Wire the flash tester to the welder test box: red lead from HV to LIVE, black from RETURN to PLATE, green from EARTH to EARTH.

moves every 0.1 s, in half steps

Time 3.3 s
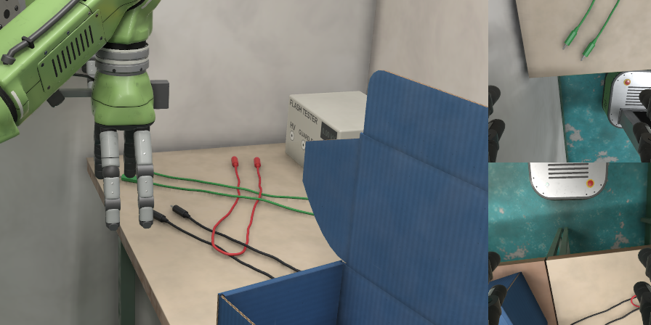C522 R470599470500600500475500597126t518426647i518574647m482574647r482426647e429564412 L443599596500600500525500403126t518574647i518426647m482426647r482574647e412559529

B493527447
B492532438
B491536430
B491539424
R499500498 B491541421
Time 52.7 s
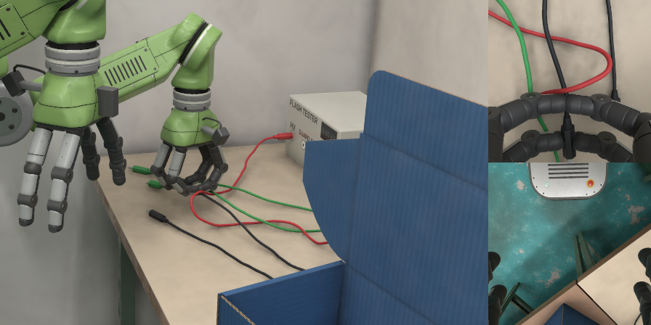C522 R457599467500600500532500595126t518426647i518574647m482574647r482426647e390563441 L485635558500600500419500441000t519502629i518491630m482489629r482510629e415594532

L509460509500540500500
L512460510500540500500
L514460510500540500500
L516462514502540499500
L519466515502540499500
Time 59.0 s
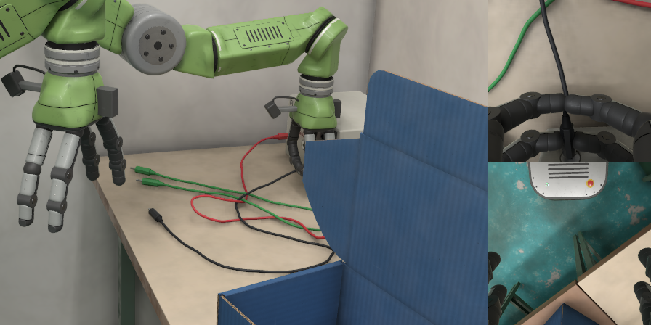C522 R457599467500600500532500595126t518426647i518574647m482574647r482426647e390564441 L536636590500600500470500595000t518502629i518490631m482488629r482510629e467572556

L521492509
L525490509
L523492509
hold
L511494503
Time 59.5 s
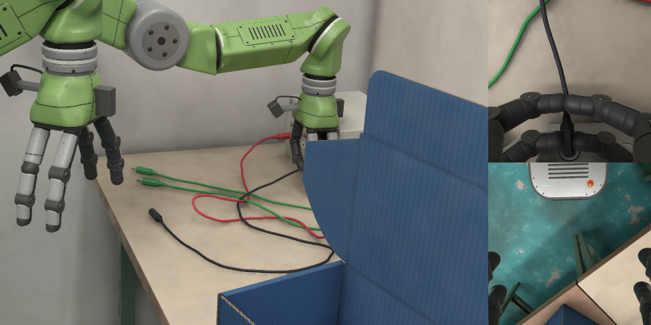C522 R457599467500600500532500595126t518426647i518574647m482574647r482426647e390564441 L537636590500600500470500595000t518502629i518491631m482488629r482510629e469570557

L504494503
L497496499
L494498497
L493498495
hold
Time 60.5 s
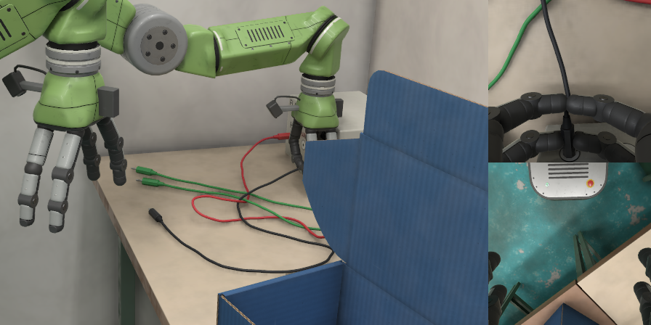C522 R457599467500600500532500595126t518426647i518574647m482574647r482426647e390564440 L537636590500600500471500596000t518506628i518491630m482488629r482511629e467572556

Lt500517502i500488500m500492501r500510501
Lt500515502i500487502m500491502r500510502
Lt500505500i500494501m500495501r500505501
L496494497r500501501
L486478491t500498500i500501500r500499500
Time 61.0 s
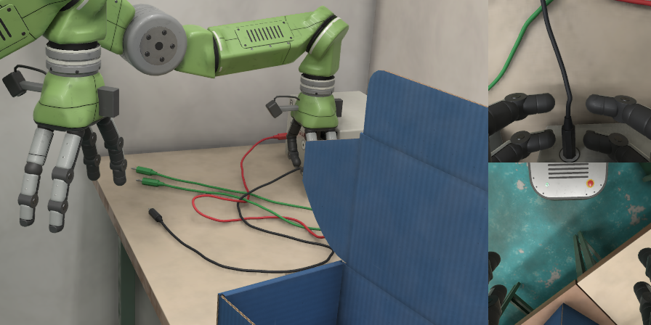C522 R458599467500600500532500595126t518426647i518574647m482574647r482426647e390564440 L537636590500600500470500596025t518520630i518480631m482480631r482520631e467572556

L474462484500498500500m500501500
L465460480500486500500
L460470476500472500500
L459480474498464501500
L460486471498462501500
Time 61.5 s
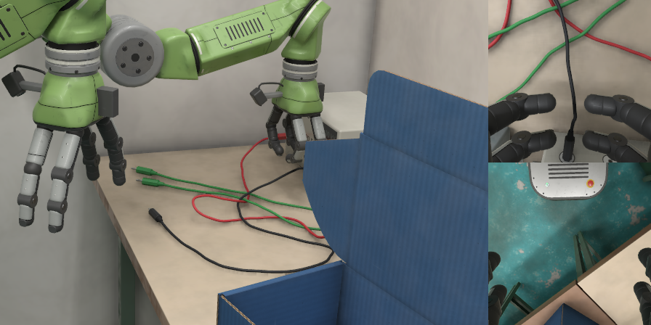C522 R457599467500600500532500595126t518426647i518574647m482574647r482426647e390564440 L528628584501600500452500588023t518519631i518481630m482481631r482520631e459576552

L461488473501462502500
L459488474501460502500
L458488472498460501500
L458490472498462501500
L458490472498462501500
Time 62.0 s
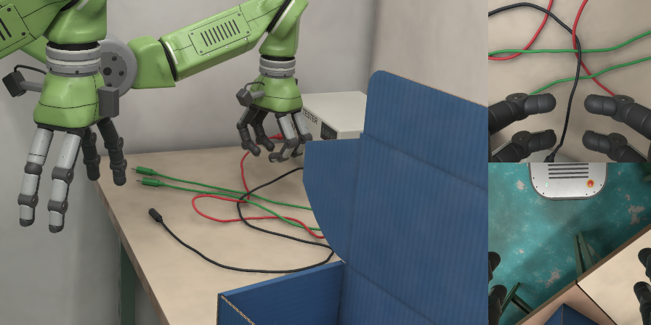C522 R457599467500600500532500595126t518426647i518574647m482574647r482426647e390564441 L518626578500600500425500566023t518519631i518481630m482481631r482520631e450580547

L461490473500462500500
L461492473500462500500
L458494472498462501500
L458494472498462501500
L460494471501462502500
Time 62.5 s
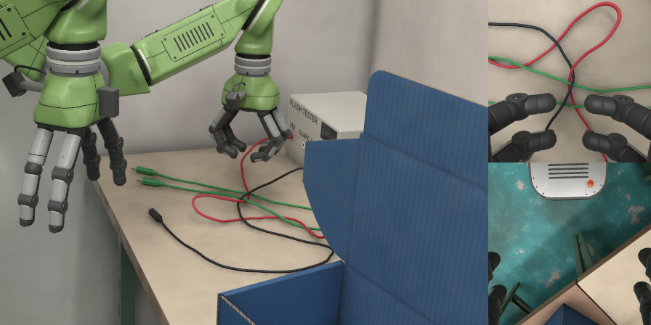C522 R458599467500600500532500595126t518426647i518574647m482574647r482426647e390564441 L507624571501600500407501536023t518519631i518481630m482481631r482520631e440583542

L460496471501462502500
L458498472500460500500
L458500472498460501500
L458502472498462501500
L460502471500462500500
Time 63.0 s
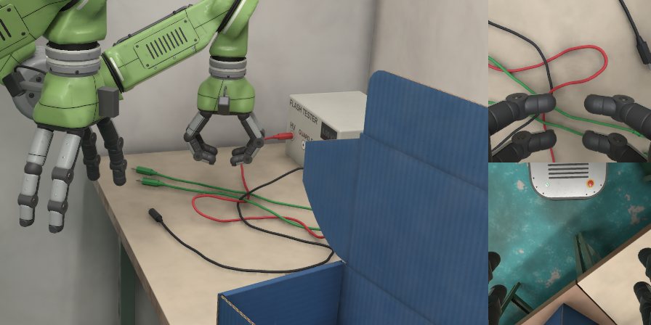C522 R458599467500600500532500595126t518426647i518574647m482574647r482426647e391564441 L498624564500600500400500505023t518519631i518481630m482481631r482520631e430586537

L460506471500462500500
L460508471498462501500
L459510474498462501500
L461512473500462500500
L463516472500462500500
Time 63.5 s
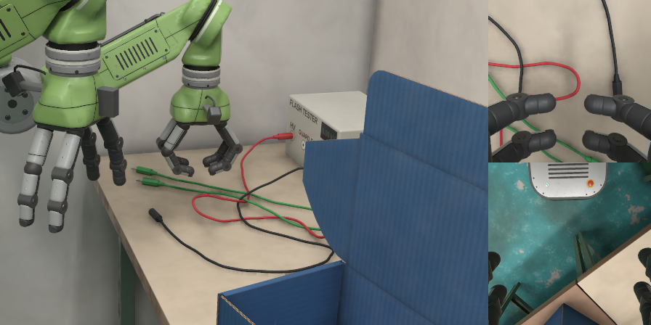C522 R457599467500600500532500595126t518426647i518574647m482574647r482426647e391564441 L487627556501600500406501467023t518519631i518481630m482481631r482520631e420590533

L464520474500462500500
L465522476498462501500
L466524475498462501500
L469526475500462500500
L470528477500466500500
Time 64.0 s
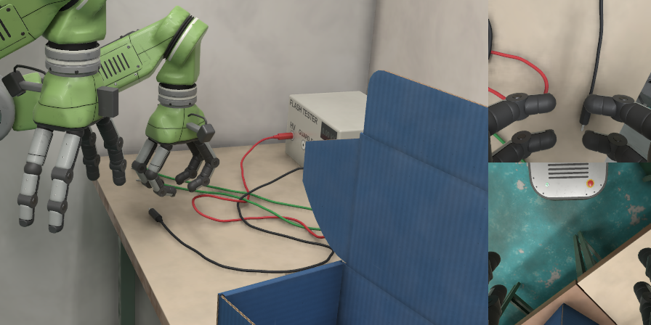C522 R457599467500600500532500595126t518426647i518574647m482574647r482426647e391564441 L480632550500600500420500440023t518519631i518481630m482481631r482520631e410594530

L474526480500472500500
L484518486500484500500
hold
Le497476499
hold
hold
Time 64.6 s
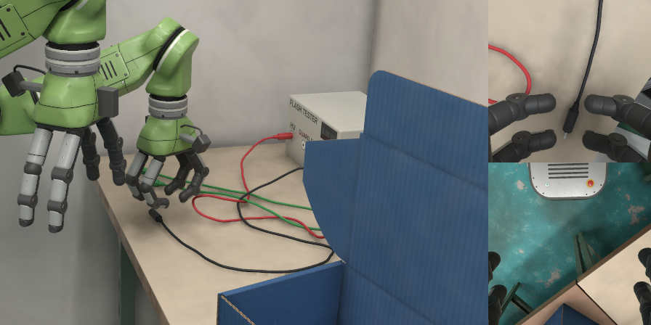C522 R457599467500600500532500595126t518426647i518574647m482574647r482426647e391564441 L476636548500600500429500430023t518519631i518481630m482481631r482520631e405595529

hold
Le497476499
L498500501
Le497476499
Le497476499
Le497476499
Le497476499
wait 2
L490508498500512500500
L485516497498526501500
L486524498500532500500
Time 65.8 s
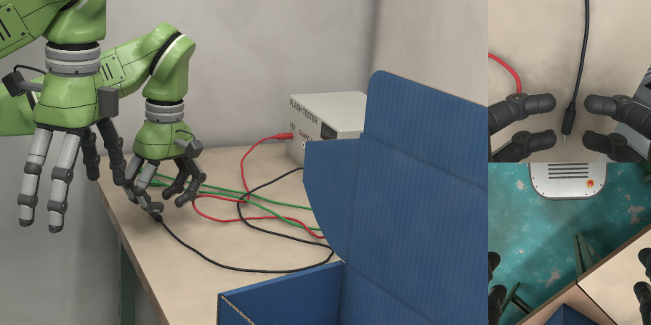C522 R457599467500600500532500595126t518426647i518574647m482574647r482426647e391564441 L475638547500600500423500436023t518519631i518481630m482481631r482520631e403595528

L493526499500530500500
L495530498500524500500
L497530499500516500500
L497526499500508500500
L500518500
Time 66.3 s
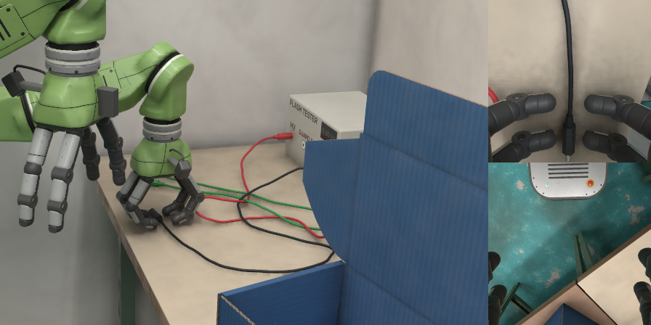C522 R457599467500600500532500595126t518426647i518574647m482574647r482426647e391564441 L474646547499600500412499452023t518519631i518481630m482481631r482520631e401596528

L497510499
hold
L497502499
Lm500499500
Lt500498500i500502500m500502500r500497500
L497500499t500496500i500505500m500505500r500495500
Lt500496500
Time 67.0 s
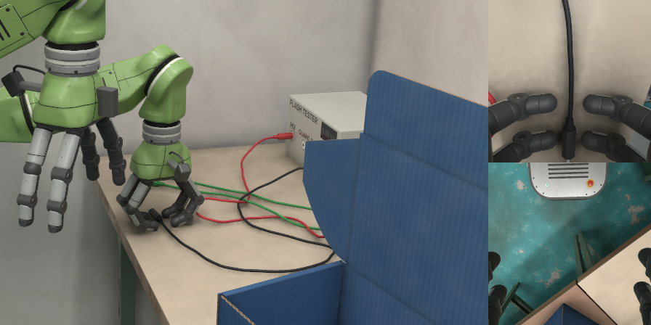C522 R457599467500600500532500595126t518426647i518574647m482574647r482426647e391564441 L474646547500600500412500452020t518518630i518482630m482482630r482518630e401596528

L500498500t500496500i500504500m500505500r500495500
Li500504500m500505500r500495500
Lt500497500i500504500
Lt500497500i500504500m500499500r500501500
Lt500496500i500504500m500499500r500501500
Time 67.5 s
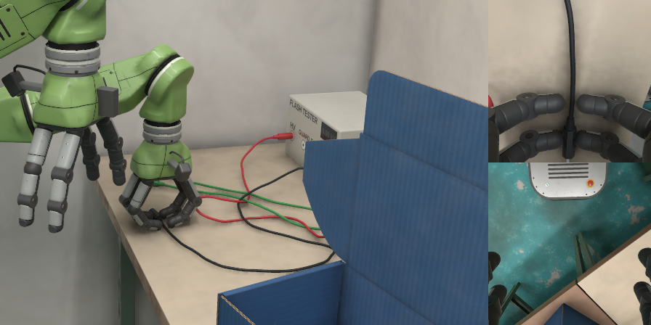C522 R457599467500600500532500595126t518426647i518574647m482574647r482426647e391564441 L474646547500600500412500452007t518512630i518489630m482487631r482513631e401596528

Lt500496501i500504501
Lt500496500i500504500
Lt500496500i500505500
Lt500496500i500505500
Lt500496500i500506500
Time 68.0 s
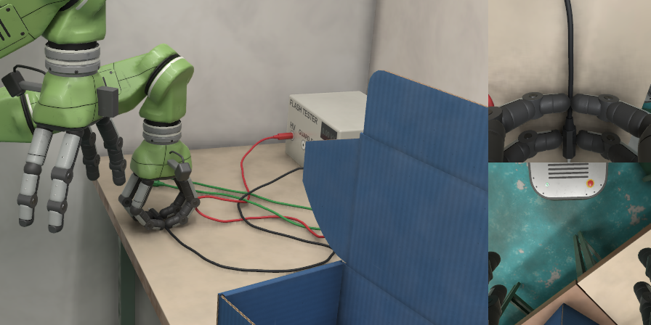C522 R457599467500600500532500595126t518426647i518574647m482574647r482426647e391564441 L474646547500600500412500452000t518508631i518492632m482486631r482514631e401596528

Lt500500499i500502499m500501500r500499500
Lt500492493i500514490m500513493r500487493
Lt500484488i500524481m500523485r500477485
Lt500480483i500529474m500528478r500472478
L498492501t500481484i500528475m500527479
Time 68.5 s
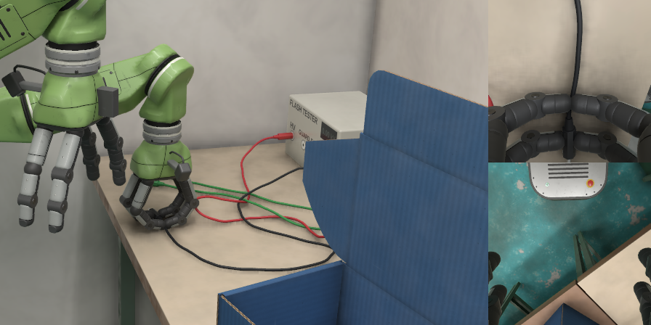C522 R457599467500600500532500595126t518426647i518574647m482574647r482426647e391564441 L474646547500600500412500452000t519507630i518494631m482489629r482511629e401596528

L497484499t500481485m500527480r500474480
L497474499
L500468500
L500462500
L500464500
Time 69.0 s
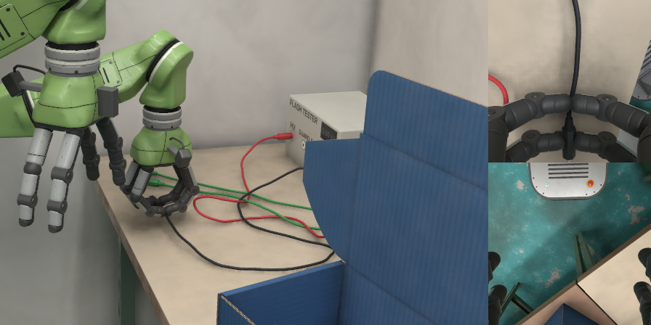C522 R457599467500600500532500595126t518426647i518574647m482574647r482426647e391564441 L474640547500600500412500452000t519507630i518494630m482489629r482511629e402595528

L500476500
hold
hold
L497500499
hold
hold
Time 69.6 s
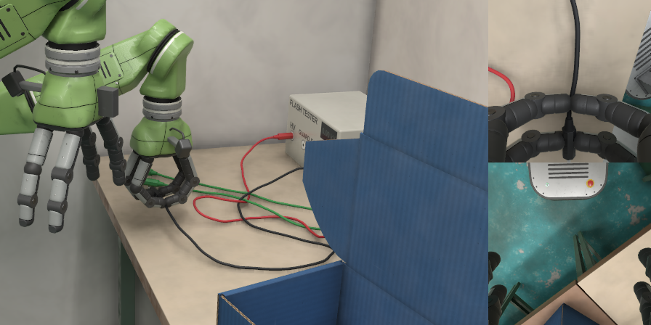C522 R457599467500600500532500595126t518426647i518574647m482574647r482426647e391564441 L474637547500600500412500452000t519507630i518494630m482489629r482511629e402595528

hold
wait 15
L511480499500514500500
L523462497500530500500
L533454494500538500500
L537456492500540500500
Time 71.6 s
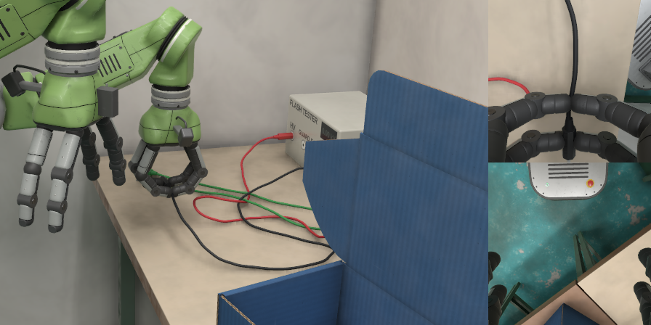C522 R457599467500600500532500595126t518426647i518574647m482574647r482426647e391564441 L478631547500600500405500467000t519507630i518494630m482489629r482511629e408593530

L544460493500540500500
L548466493500540500500
L553474493499540498500
L554480492499540498500
L558486490500540500500
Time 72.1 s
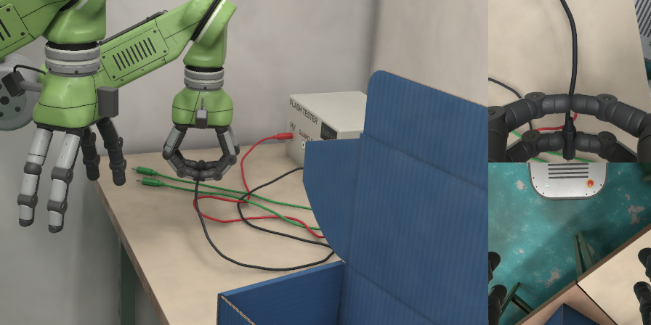C522 R457599467500600500532500595126t518426647i518574647m482574647r482426647e391564441 L491623545500600500400500503000t519507630i518494630m482489629r482511629e421588533

L558490490500540500500
L558494490499540498500
L558496490499540498500
L559500492499540498500
L556502491499540498500
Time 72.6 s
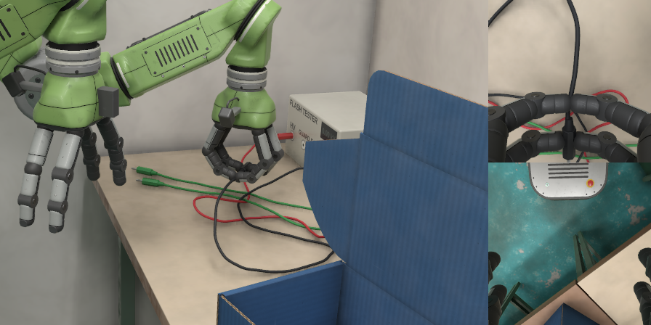C522 R458599467500600500532500595126t518426647i518574647m482574647r482426647e390564441 L507622542499600500408499539000t519507630i518494630m482489629r482511629e436585534

L556504491501540497500
L556508491501540497500
L556512491499540498500
L553516490499540498500
L550522492501540497500
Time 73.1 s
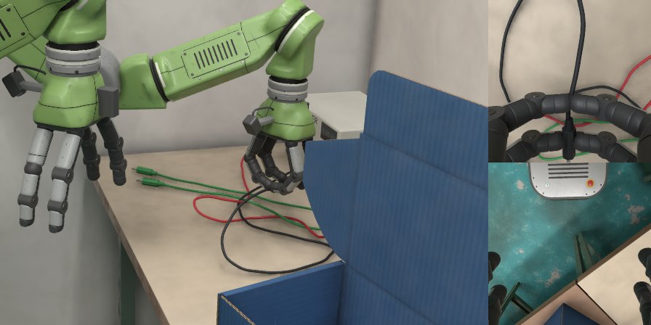C522 R458599467500600500532500595126t518426647i518574647m482574647r482426647e390564441 L522625540499600500428500569000t519507630i518494630m482489629r482511629e449584534

L548528493501540497500
L547532496499540498500
L549530499499538498500
L551526503499538498500
L552522509501536497500
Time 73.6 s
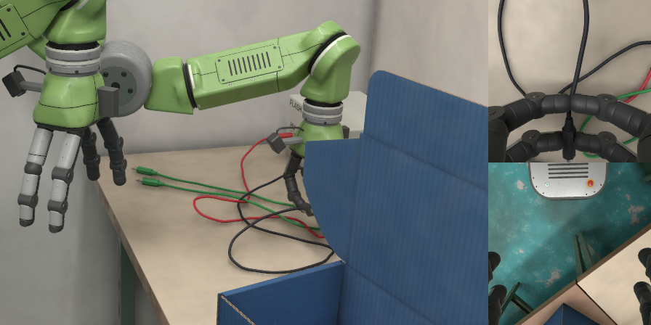C522 R458599467500600500532500595126t518426647i518574647m482574647r482426647e390564441 L536633539499600499456500590000t519507630i518494630m482489629r482511629e460581535

L552516513501524497500
L547508516
L529502512
hold
hold
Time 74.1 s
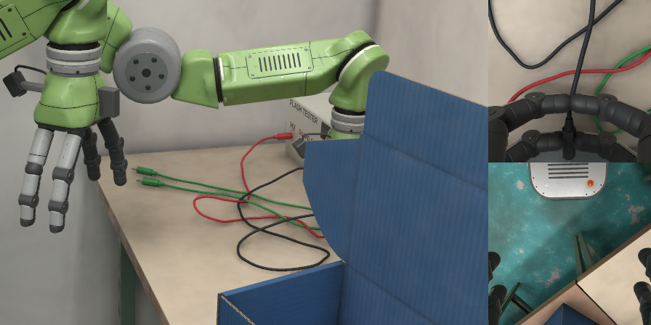C522 R458599467500600500532500595126t518426647i518574647m482574647r482426647e390564440 L546636542500600500466500594000t519507630i518494630m482489629r482511629e469577536

hold
hold
hold
hold
hold
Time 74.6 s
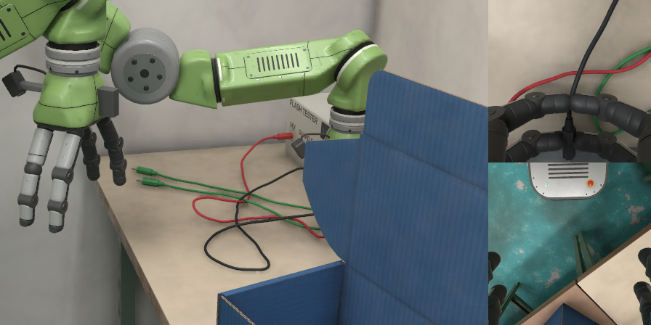C522 R458599467500600500532500595126t518426647i518574647m482574647r482426647e390564441 L546636542500600500466500594000t519507630i518494630m482489629r482511629e469577536

hold
hold
hold
hold
hold
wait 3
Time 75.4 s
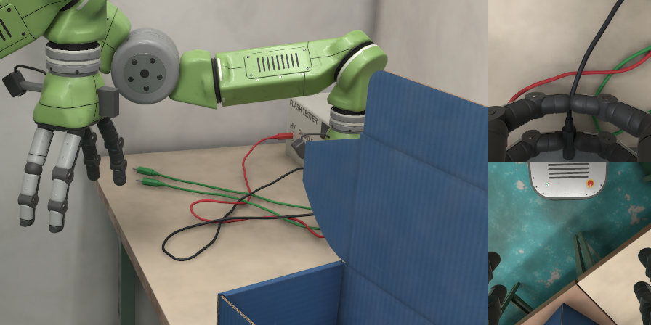C522 R458599467500600500532500595126t518426647i518574647m482574647r482426647e390564441 L546636542500600500466500594000t519507630i518494630m482489629r482511629e469577536

L508496503
L518496504
L519496506
L514498506
L512498505
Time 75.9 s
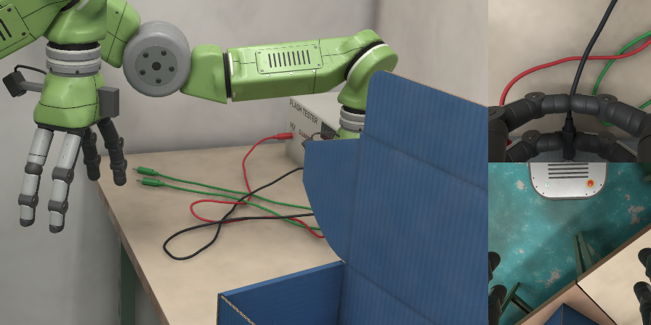C522 R458599467500600500532500595126t518426647i518574647m482574647r482426647e390564440 L550636544500600500466500594000t519507630i518494631m482489629r482511629e472574537

L511496503
L511496503502500499500
L511496503
L512494505
L514492506
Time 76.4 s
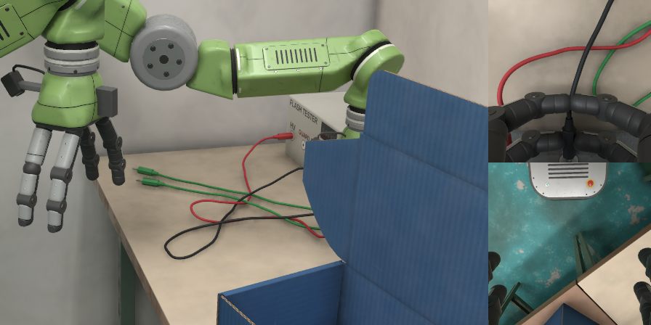C522 R457599467500600500532500595126t518426647i518574647m482574647r482426647e390564441 L552636545500600500466500594000t519507630i518494630m482489629r482511629e475572537

L517492507
L517492507
L523490509
L525490509
hold
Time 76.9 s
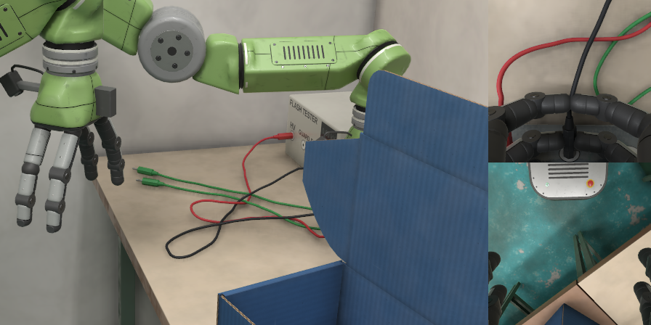C522 R457599467500600500532500595126t518426647i518574647m482574647r482426647e390564441 L554636545499600500466500594000t519507630i518494631m482489629r482511629e478569538

Lr500473480
L510492506
L504492503
L497494499
L492496497
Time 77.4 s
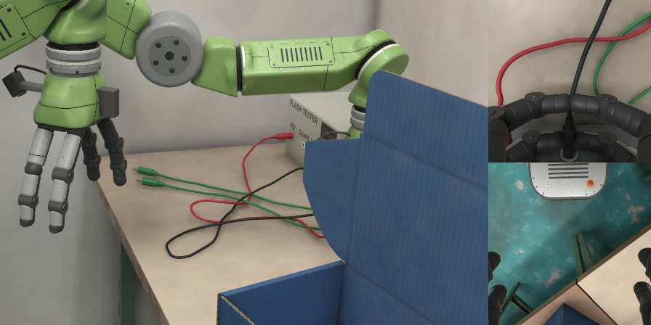C522 R458599467500600500532500595126t518426647i518574647m482574647r482426647e391564441 L554636545500600501466500594000t519507630i518494630m482489629r482511629e477570538

L491496496
hold
hold
hold
L495496498i500528476r500474480
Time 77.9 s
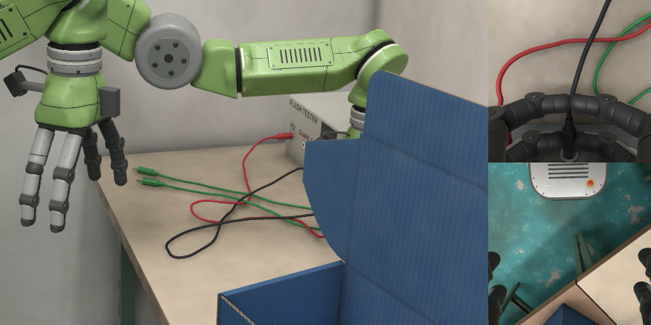C522 R458599467500600500532500595126t518426647i518574647m482574647r482426647e390564440 L554636545500600500466500594000t519507630i518494631m482489629r482511629e476571538

L496496497t500488490i500520484m500519487r500481487
L496498497500500500500t500502497i500502495m500504496r500496496
Lt500512501i500488500m500493501r500507501
Lt500513501i500485500m500491501r500509501
Lt500512502i500484502m500490502r500509502
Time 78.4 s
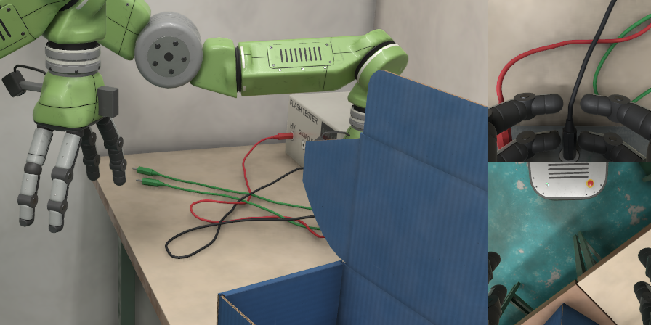C522 R457599467500600500532500595126t518426647i518574647m482574647r482426647e390564440 L553636545500600500466500594018t519518631i518484630m482483630r482517630e477571538

L497496499t500504500i500493501m500495501r500505501
L496494500i500499500r500501500
L484480504m500501500
L470466507500498500500t500499500
L458464515500486500500
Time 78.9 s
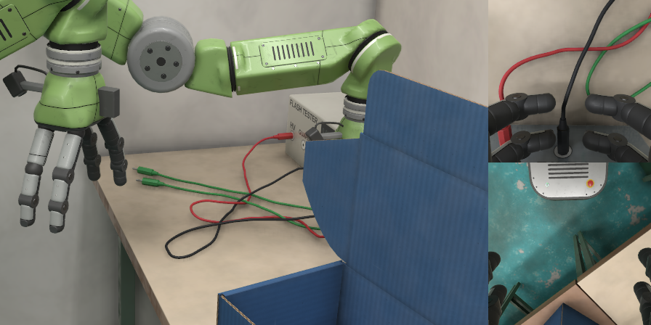C522 R458599467500600500532500595126t518426647i518574647m482574647r482426647e390564440 L550631546500600500465500594023t519520630i518480630m482480630r482520630e474573538

L450472521500472500500
L449482527500464500500
L450486526501462502500
L451488528501460502500
L451490528500460500500
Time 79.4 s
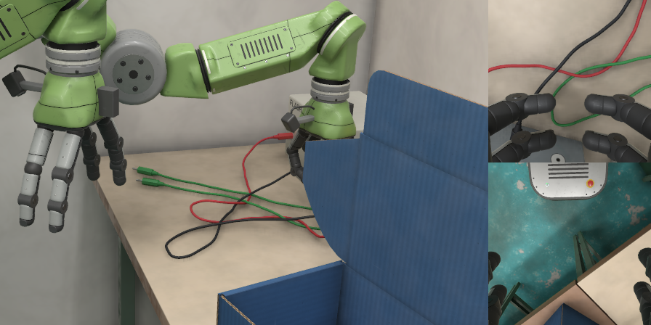C522 R458599467500600500532500595126t518426647i518574647m482574647r482426647e390564441 L537627553500600501436500577023t519520630i518480630m482481630r482520630e463578540

L450492526500460500500
L449490527499462503500
L449490527501462502500
L450492529500460500500
L451494528500460500500
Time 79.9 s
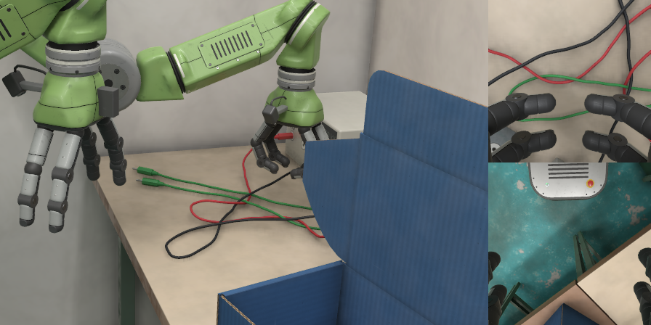C522 R457599467500600500532500595126t518426647i518574647m482574647r482426647e390564441 L525625561501600500413501550023t519520630i518480630m482481630r482520630e453583541

L451492528501462502500
L450494526501462502500
L451492528500462500500
L450494529500462500500
L450494529500460500500
